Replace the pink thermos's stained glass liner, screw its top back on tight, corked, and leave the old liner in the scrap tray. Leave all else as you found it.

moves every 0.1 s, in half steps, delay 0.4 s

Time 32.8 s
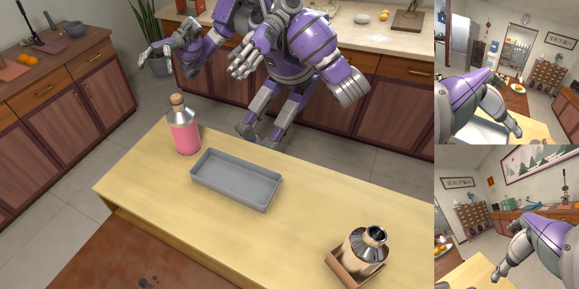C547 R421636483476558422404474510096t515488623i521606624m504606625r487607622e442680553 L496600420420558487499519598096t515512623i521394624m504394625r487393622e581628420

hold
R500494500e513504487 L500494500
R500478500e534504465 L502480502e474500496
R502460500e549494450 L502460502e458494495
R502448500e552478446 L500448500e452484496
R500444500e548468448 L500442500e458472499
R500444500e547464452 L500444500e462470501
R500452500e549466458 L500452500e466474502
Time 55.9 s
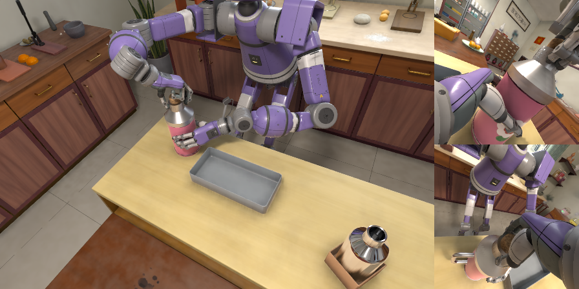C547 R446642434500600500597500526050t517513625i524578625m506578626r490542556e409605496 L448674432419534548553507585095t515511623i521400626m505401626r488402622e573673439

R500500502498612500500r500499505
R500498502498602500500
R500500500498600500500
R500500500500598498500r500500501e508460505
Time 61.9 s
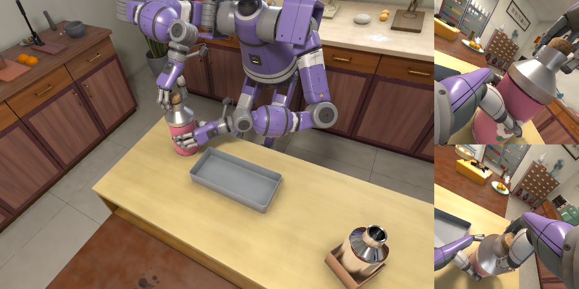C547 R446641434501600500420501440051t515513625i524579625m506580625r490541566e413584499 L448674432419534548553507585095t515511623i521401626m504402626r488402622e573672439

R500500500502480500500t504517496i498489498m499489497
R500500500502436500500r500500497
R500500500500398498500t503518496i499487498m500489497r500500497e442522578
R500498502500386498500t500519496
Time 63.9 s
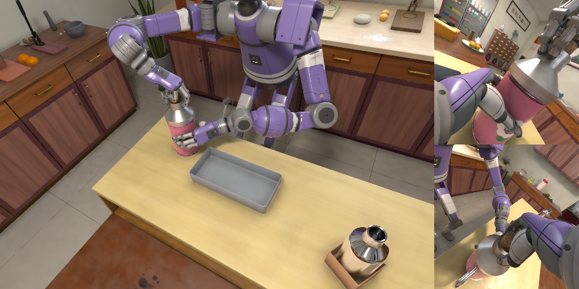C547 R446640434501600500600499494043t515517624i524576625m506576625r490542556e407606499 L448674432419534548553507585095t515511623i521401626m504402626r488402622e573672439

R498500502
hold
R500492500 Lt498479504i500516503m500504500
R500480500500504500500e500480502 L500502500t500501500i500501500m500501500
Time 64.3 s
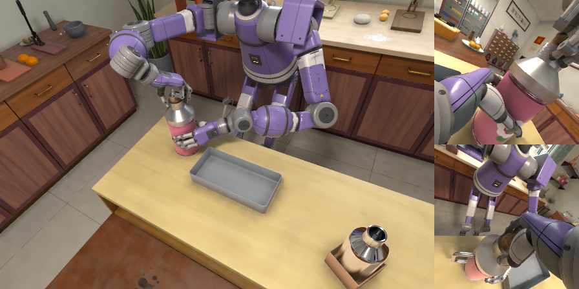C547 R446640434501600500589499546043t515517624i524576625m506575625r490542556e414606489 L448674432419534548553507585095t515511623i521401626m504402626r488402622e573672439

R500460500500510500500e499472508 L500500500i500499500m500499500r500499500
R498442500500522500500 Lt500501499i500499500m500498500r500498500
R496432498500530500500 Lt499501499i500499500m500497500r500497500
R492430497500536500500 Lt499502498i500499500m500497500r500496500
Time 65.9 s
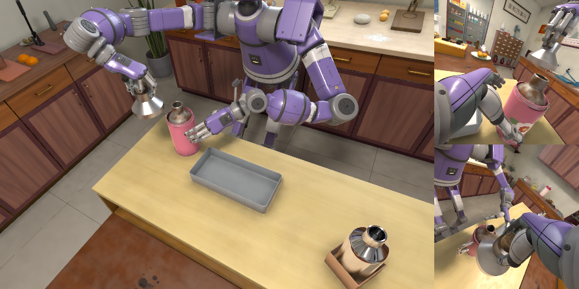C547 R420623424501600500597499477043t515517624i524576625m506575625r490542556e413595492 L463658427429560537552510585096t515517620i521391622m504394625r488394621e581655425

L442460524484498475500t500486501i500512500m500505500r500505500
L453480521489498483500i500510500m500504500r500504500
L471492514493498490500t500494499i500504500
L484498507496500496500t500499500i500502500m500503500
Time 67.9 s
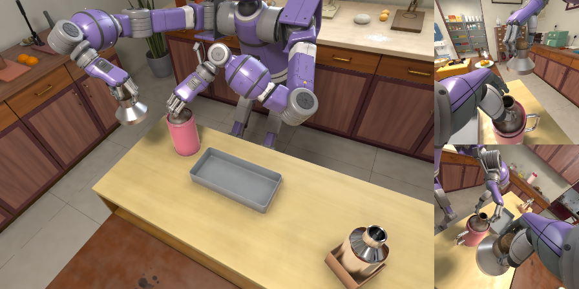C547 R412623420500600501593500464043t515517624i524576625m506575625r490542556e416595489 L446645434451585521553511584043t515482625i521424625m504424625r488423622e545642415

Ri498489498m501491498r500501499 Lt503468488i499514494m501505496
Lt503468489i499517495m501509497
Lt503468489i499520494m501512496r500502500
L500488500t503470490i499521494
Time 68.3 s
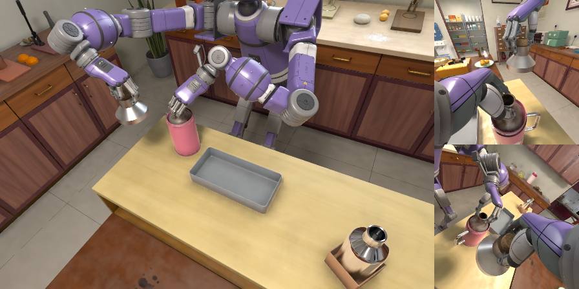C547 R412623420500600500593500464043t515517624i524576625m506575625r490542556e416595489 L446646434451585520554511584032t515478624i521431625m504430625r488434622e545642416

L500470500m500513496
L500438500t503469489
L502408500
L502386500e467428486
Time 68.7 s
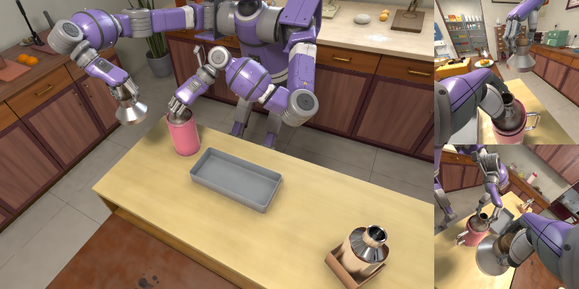C547 R412623420500600501593500464043t515517624i524576625m507576625r490543555e416595489 L446646434451585521553511584030t515475624i521430625m504429625r488435622e545642416

L502382500e463420491
L500382500e466418495
L500378500e466416498
L511392489e488428497
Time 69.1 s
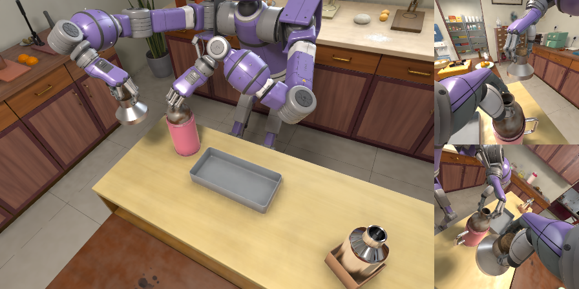C547 R412623420500600501593500464043t515517624i524576625m507576625r490543555e416595489 L446632434451585520553511584030t515476624i521431625m503430625r488436622e540632413

L532412472
L554446448500502500500
L573478430500504500500
L580502420
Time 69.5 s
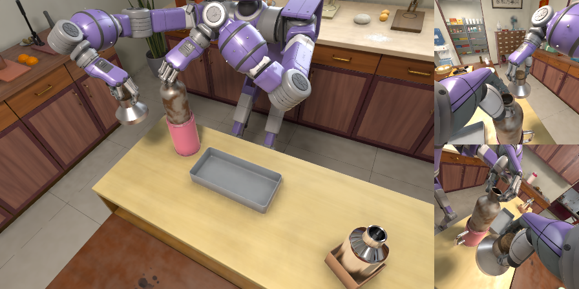C547 R412623420500600501593500464043t515517624i524576625m507576625r490543555e416595489 L446609434451585521554511584030t515476624i521431625m503430625r488436622e534616413

L584518418500504500500
L579528422
L579538422498504500500
L579546424498504500500
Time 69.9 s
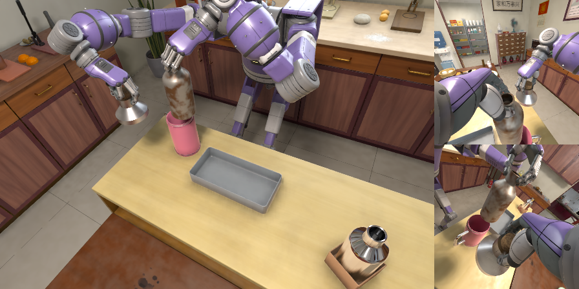C547 R412623420500600500593500464043t515517624i524576625m507576625r490543555e416594489 L458599422451585521555511583030t515476624i521431625m503430625r488436622e547616410

L575548428500504500500
L571556431
L565568435500504498500
L550582450e572542531
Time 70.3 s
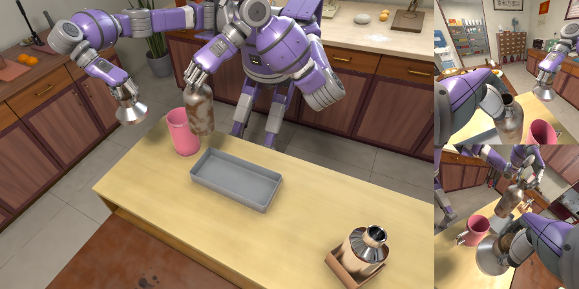C547 R412623420500600500593500464043t515517624i524576625m507576625r490543555e416594489 L474606406452585522557511581030t515476624i521431625m503430625r488436622e565625410

L534596467500504500500e563542534
L519606483500504500500
L506598496
L500582500500502500500
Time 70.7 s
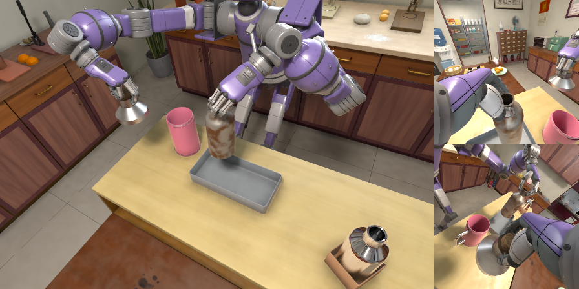C547 R412623420500600500593500464043t515517624i524576625m507576625r490543555e416594489 L488619392453585524560511580030t515476624i521431625m503430625r488436622e581633415

L500554502
L500532500
L500524500
L500518500
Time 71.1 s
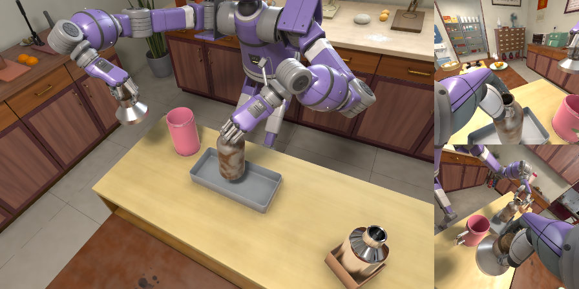C547 R412623420500600500593500464043t515517624i524576625m507576625r490543555e416594489 L491639389453585525561511578030t515476624i521431625m503430625r488436622e589642422

hold
hold
hold
Rt502520497m499491498 L500498500500500500500
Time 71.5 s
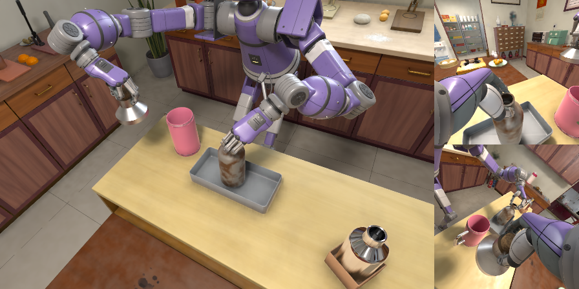C547 R412623420500600500593500464043t515517624i524576625m507576625r490543555e416594489 L491647389453584525562511578030t516476624i521431625m503430625r488436622e590644423

hold
hold
hold
L500498500
hold
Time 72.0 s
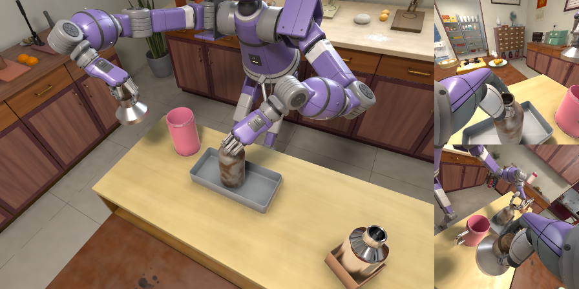C547 R412623420500600501593500464043t515517624i524576625m506576625r490543555e416595489 L491647389453585525562512578030t516476624i521431625m503430625r488436622e590644423

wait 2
Lt501470489i499519494m501511496
L500502502t500485497i500509498m501506499
L500504502500498500500t501500500i501500500m500501500
Lt501501500i500499500m500499500r500499500
L502504500t500501500i500498500m500498500r500498500
Lt499501500i499498500m500497500r500497500
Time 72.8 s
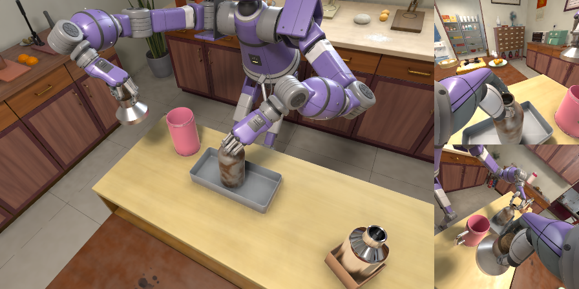C547 R412623420500600501593500464043t515517625i524576625m506575625r490543555e416594489 L491647389453585525562511578030t515476624i520431625m504430625r488436622e590644423

L502500500t499503500i500497500m500497500r500496500
L504482498t499510500i500492500m500492500r500488500
L510464493t500503500i500497500m500497500r500492500
L528450478500494498500t500506500i500494500m500494500r500489500
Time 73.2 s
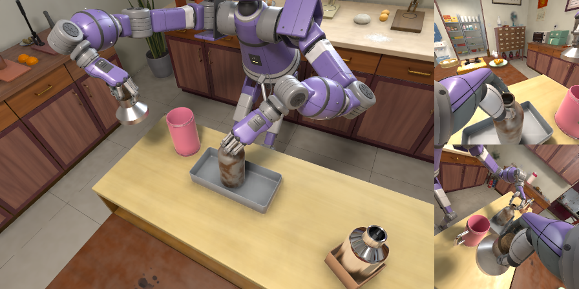C547 R412623420500600500593500464043t515517625i524576625m506575625r490543555e416594489 L491647389452584525561511579035t516478624i521428625m504428625r488434622e591645424

L549448460500488498500t500506500i500493500m500493500r500490500
L568464443502478498500m500494500
L579486430502470498500
L583498426500468498500
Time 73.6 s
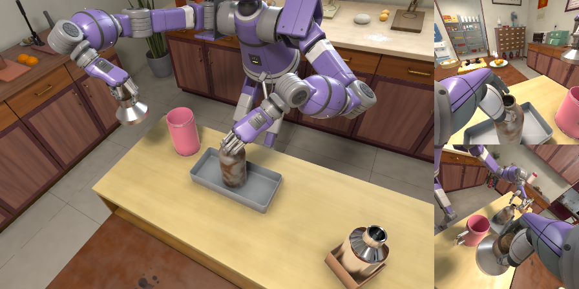C547 R412623420500600501593500464043t515517625i524576625m506575625r490543555e416594489 L493643388453585524561511579047t515484624i521423626m504422626r488424622e591642422

L583500424500466498500
L585500424500466496500
L581500426500466496500
L583500424500466498500
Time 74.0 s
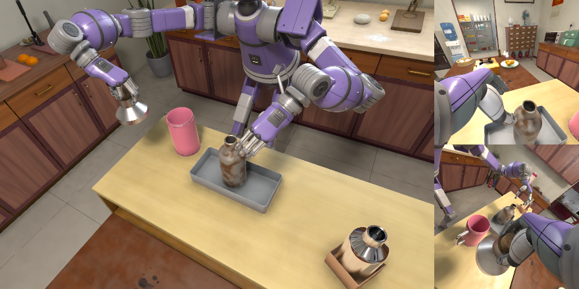C547 R412623420500600500593500464043t515517625i524576625m506575625r490543555e416594489 L509637374450585516545510589059t515490624i521416626m504416625r488415622e598637424

L583500424500466498500
L583502426500466496500
L583500424498466496500
L581500424500466496500
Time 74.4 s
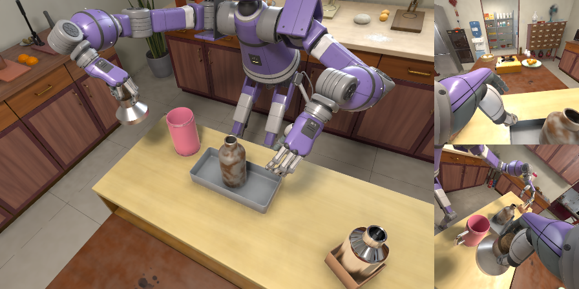C547 R412623420500600500593500464043t515517625i524576625m506575625r490543555e416594489 L524637360449586505525509596059t515490624i521416626m504416625r488415622e603633427

L581500424500466498500
L583500424500466498500
L581502426498466496500
L579500424498466496500
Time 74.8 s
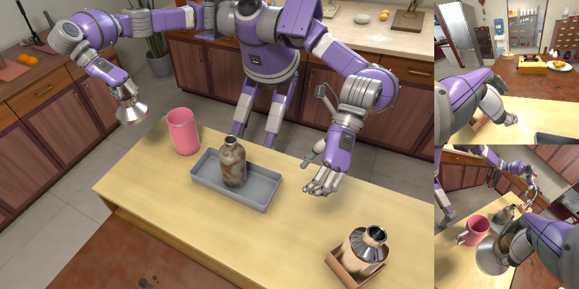C547 R412623420500600500593500464043t515517625i524576625m506575625r490543555e416594489 L540637344451587493502509600059t515490624i521416626m504416625r488415622e603631426

L573500428500468496500
L554500448500476498500
L536500465500484498500
L519500481498490498500
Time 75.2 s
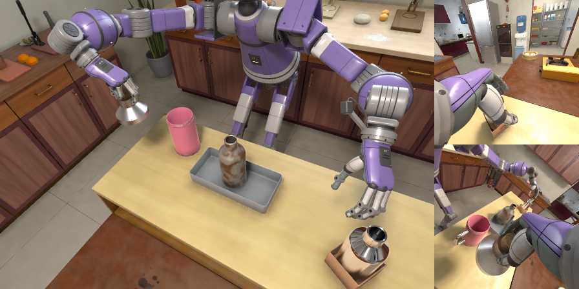C547 R412623420500600500593500464043t515517625i524576625m506575625r490543555e416594489 L560637325456588481476509597059t515490624i521416625m504416625r488415622e598630423

Rt501520496 L509500489
hold
hold
L498498500
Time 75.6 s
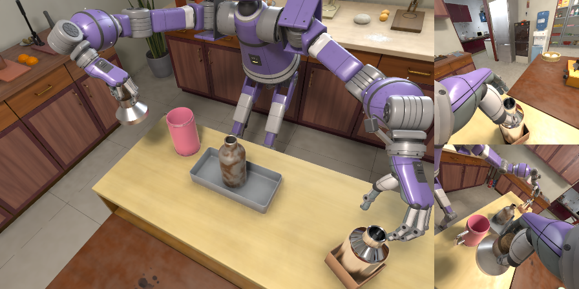C547 R412623420500600500593500464043t515517625i524576625m506575625r490543555e416594489 L568637317459588476464509593059t515490624i521416625m504416625r488415622e593627419

hold
L498500500t500499500i500501500m500501500r500501500
L496510496
L491522491i500502500m500502500r500502500
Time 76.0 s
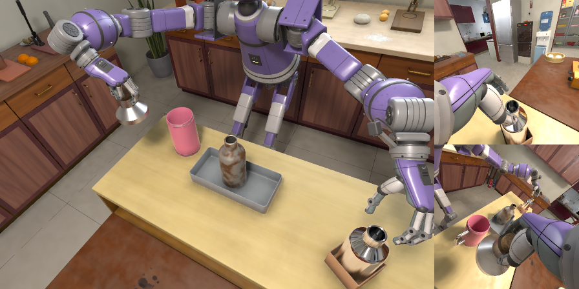C547 R412623420500600501593500464043t515517625i524576625m506576625r490543555e416594489 L569637316460588475463510592059t515490624i521416625m504416625r488415622e593627419

L487536489t500495500e496506498
L489542491t500498500i500502500m500502500r500502500
L494540496t500493500i500507500m500507500r500507500
L498530500t500489500i500512500m500512500r500512500
L500518500t500489500i500512500m500512500r500512500
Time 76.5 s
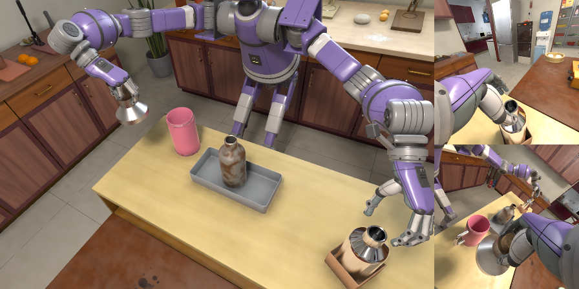C547 R412623420500600501593500464043t515517625i524576625m506576625r490543555e416594489 L567640315460588475463510592057t515489624i521417625m504417626r488417622e592628419

Lt500489500i500513500m500513500r500512500
Lt500496500i500506500m500505500r500506500
Lt501488497i500506498m500503498
Lt502474492i499511496m501505497r500501500
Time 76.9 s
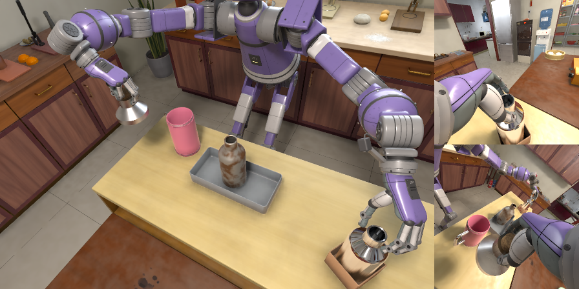C547 R412623420500600501593500464043t515517625i524576625m506576625r490543555e416595489 L566647314460588475463510592039t515480625i521426626m504426626r488426622e593631420

Lt503465487i499517494m501508496
Lt502469488m501510496
L500496500t502469489i499521494m500514496r500503500
L500480500t502473491i499520494m500513496
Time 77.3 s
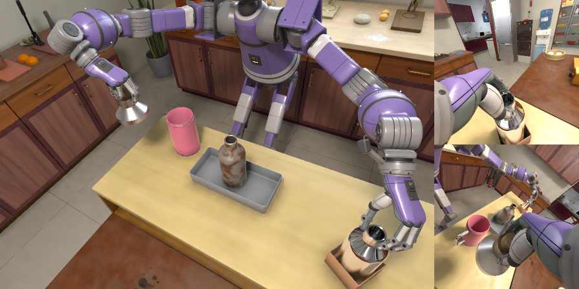C547 R412623420500600500593500464043t515517625i524576625m506576625r490543555e416595489 L566647314460588475463510592033t516478625i521431626m504430626r488434622e593631420

L500456500t501479494i499515496m501511497
L500420500t502475492i499516496m501511497
L500394502t503471490i499518495m501512496
L496386504500502500500t503468488i499520494m501513496
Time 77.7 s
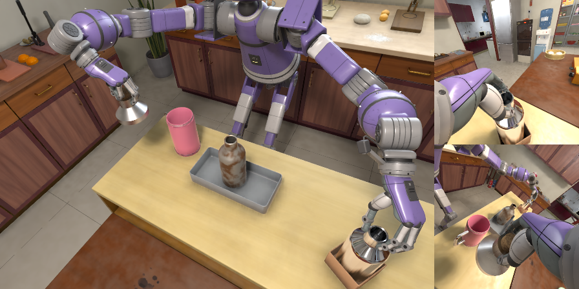C547 R412623420500600501593500464043t515517625i524576625m506576625r490543555e416595489 L566647314460588475463509592030t515475624i521430625m503429625r488436622e592630419

L491394509500506500500
L479414520500514500500
L470436530500518500500
L457450543500520500500
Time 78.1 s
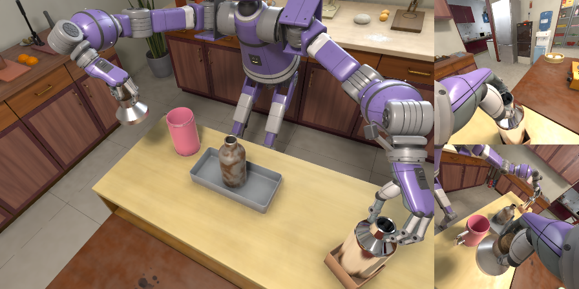C547 R412623420500600501593500464043t515517625i524576625m506576625r490543555e416594489 L566631314460588475463510592030t515475624i521431626m503429626r488437622e589622416

L446452554500522500500
L435454567500522500500
L427452574500522500500e508498503
L423452576500522500500
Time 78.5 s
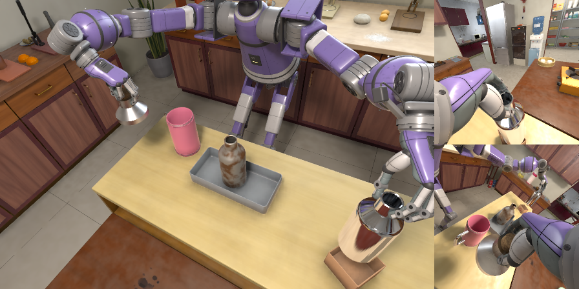C547 R412623420500600501593500464043t515517625i524576625m506576625r490543555e416595489 L561615319458588479472509596030t514475624i521431626m503429626r488437622e587616415

L423454576500522500500
L421454576500522502500
L421452576502522502500
L423452576502524502500
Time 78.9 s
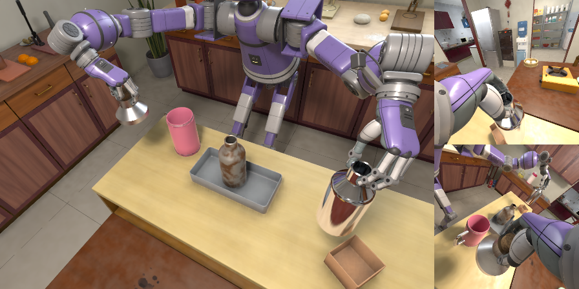C547 R412623420500600501593500464043t515517625i524576625m506576625r490543555e416594489 L548606333456589485487510599030t514475624i521431626m503429626r488437622e588616415

L423454576500524500500
L421456576500522500500
L423462576502522500500t505469488m501514495
L421474576502522500500e469484492
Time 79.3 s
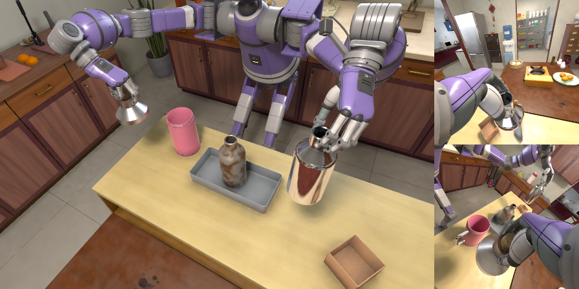C547 R412623420500600501593500464043t515517625i524576625m506576625r490543555e416594489 L532597348454588492502510600030t514475624i521431626m503429626r488437622e584615413

L421484576500522500500e486484497
L419492578500522502500e480488495
L420494580500522502500e471492494
L418496580500522500500e474486496
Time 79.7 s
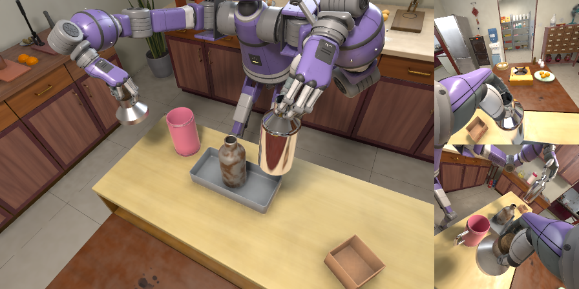C547 R412623420500600501593500464043t515517625i524576625m506576625r490543555e416594489 L516589364453588500518509598030t515475624i521431626m503429626r488437622e576612411

L418498580500522500500e464482495
L418498580502522500500e451490494
Rt500520496 L418500580502522500500e445492494
L416496580500522502500t502469489e440490496
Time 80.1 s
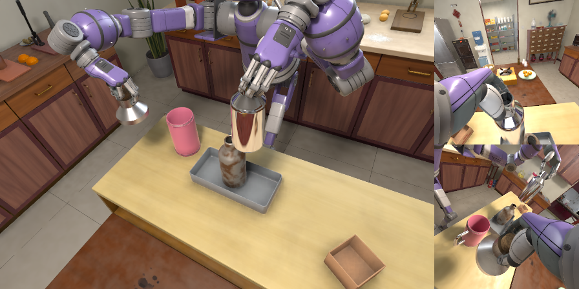C547 R412623420500600501593500464043t515517625i524576625m506576625r490543555e416594489 L500587381454588506532510594030t516475624i521431626m503429626r488437622e571609410

L416498582500522502500
L418496580500522502500
L418498580500522500500
L418498580500522500500
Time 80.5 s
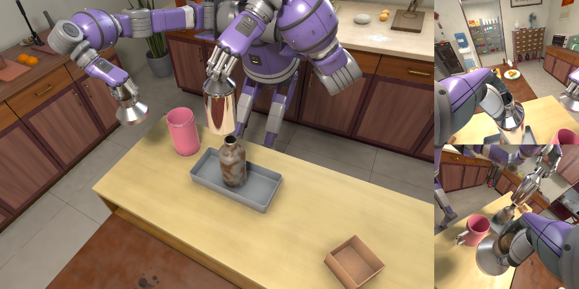C547 R412623420500600501593500464043t514517625i524576625m506576625r490543555e416595489 L483588398456589514546509588030t516475624i521431626m503429626r488437622e561607409

L418502580500522500500
L423512574500524500500
L433528565500524500500
L448540550502518502500
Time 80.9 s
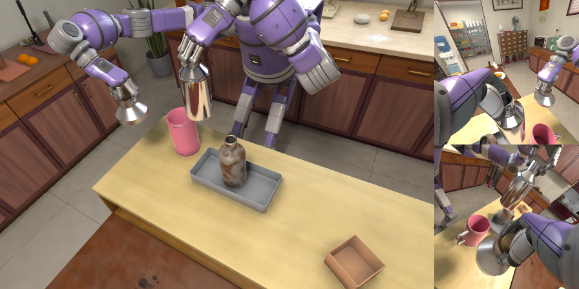C547 R412623420500600501593500464043t513517625i524576625m506576625r490543555e416594489 L466587414458588521559510580030t515475624i521431626m503429626r488437622e546605410

Rt503520496 L463546537500512502500
L478548524
L487546515
L494536506
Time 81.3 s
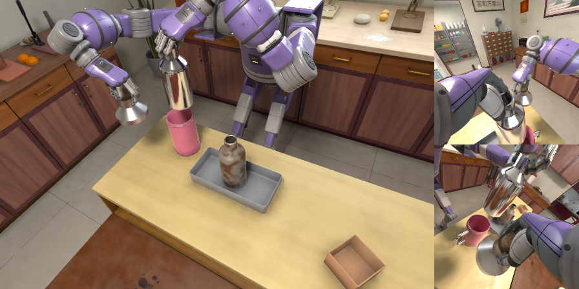C547 R412623420500600501593500464043t513517625i524576625m506576625r490543555e416594489 L451591429462589527572509569030t515475624i521431626m503429626r488437622e534607413

L500522500
hold
L502502500
hold
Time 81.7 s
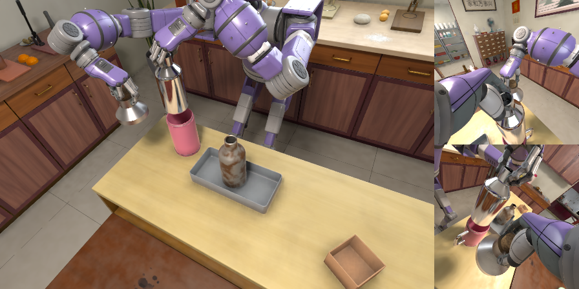C547 R412623420500600501593500464043t515517625i524576625m506576625r490543555e416594489 L446601434463588528574510567030t515475624i521431626m503429626r488437622e533614413

L500498500
hold
L502502498
L504506498
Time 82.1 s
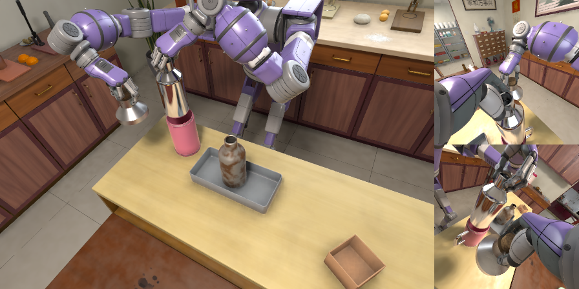C547 R412623420500600501593500464043t515517625i524576625m506576625r490543555e416594489 L446604434462588528574510567030t515475624i521431626m503429626r488437622e534615413

L504508498e510504497
L504508498e510504497
L504510498e510506497
L502512498
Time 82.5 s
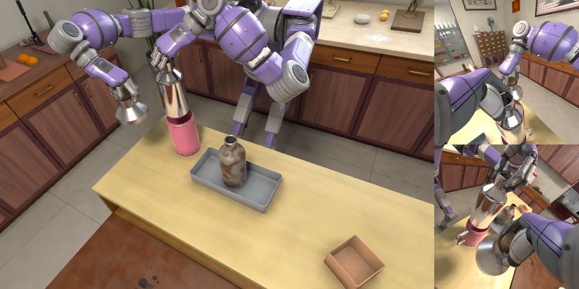C547 R412623420500600501593500464043t515517625i524576625m506576625r490543555e416594489 L446604434463588528574510567030t515475624i521431626m503429626r488437622e534615413

L502510500
L502508500
L502508500
L500510500
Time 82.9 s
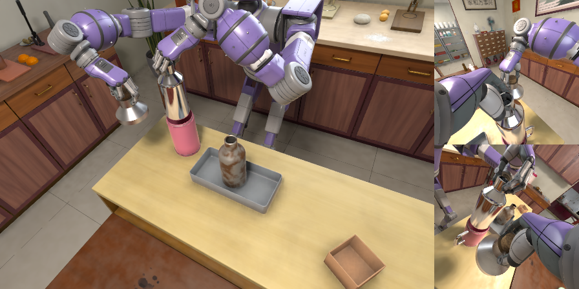C547 R412623420500600501593500464043t515517625i524576625m506576625r490543555e416594489 L447607433463588528574510567030t515475624i521431626m503429626r488437622e536617412

L500510500
L500510500
L500510500
L502510500
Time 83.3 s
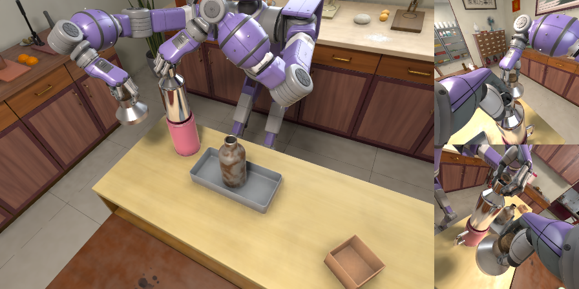C547 R412623420500600501593500464043t515517625i524576625m506576625r490543555e416594489 L447609433462588528574510567030t515475624i521431626m503429626r488437622e536618412

hold
hold
hold
L498516502
